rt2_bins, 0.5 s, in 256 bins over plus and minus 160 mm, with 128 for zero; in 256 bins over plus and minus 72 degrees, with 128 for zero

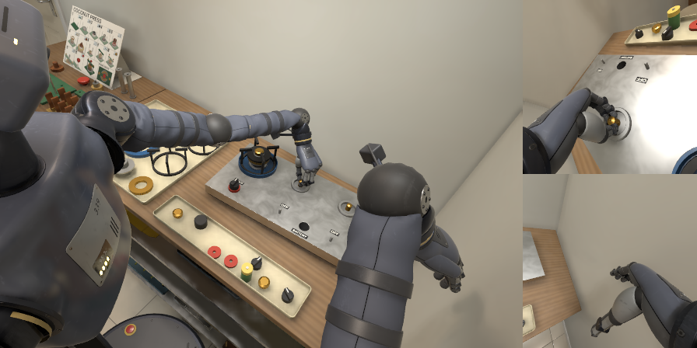R 608 -58 432, 0 0 -100, 100 0 0, 96, tips 15 -12 123, 21 106 124, 4 106 125, -13 107 122, -28 104 102. L 583 464 85, 0 -1 -100, -41 91 -1, 8, tips 15 -35 124, 24 -59 125, 6 -58 125, -10 -42 56, -22 -41 51. Base. Camera 323 -285 871, 10 70 -71, 99 -6 9

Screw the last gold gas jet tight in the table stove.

0 128 128 128 128 128 128 0 128 128 128 128 128 128 128 128 128 128 128 128 128 128 128 128 128 128 128 128 153 217 128 143 132 130 120 130 128 120 130 128 129 128 128 128 128 128 128 128
